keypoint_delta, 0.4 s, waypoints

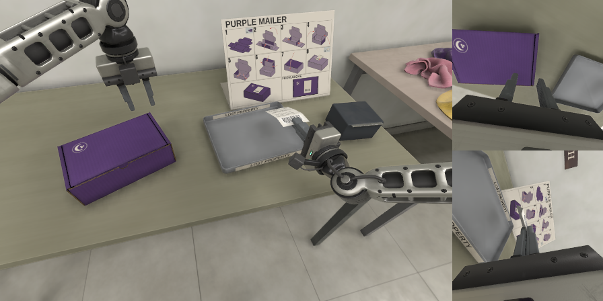R 187 375 412, -28 7 96, -2 -100 7, 0. L -216 329 439, 1 100 0, 92 0 40, 40. Base. Head 0 50. Camera 516, 0 76 65, 100 0 0

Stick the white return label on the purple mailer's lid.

R379499489482502493481493493 L400501502494500510504499491 B500500500
